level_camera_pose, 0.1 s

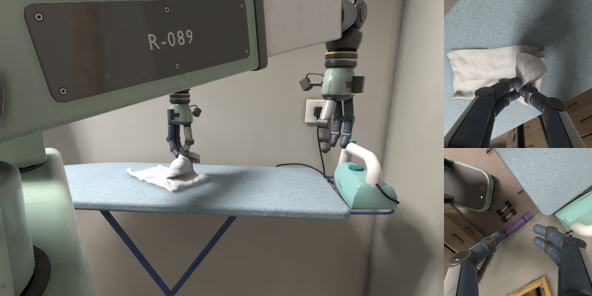R 229 119 597, -1 100 0, 65 0 76, 50, tips 0 -34 145, 12 33 146, -12 33 147. L -122 209 869, 0 100 0, 74 0 -68, 0, tips 0 8 146, 12 -3 147, -12 -3 146. Camera 1182, 0 22 98, 100 -1 0
R557530399499600500565500576050t500500500i500500500m500500500 L470552467500600500574500432000t500500500i500500500m500500500

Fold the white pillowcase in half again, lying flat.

L461557475498600501574503432000t500469480i500524486m500522487
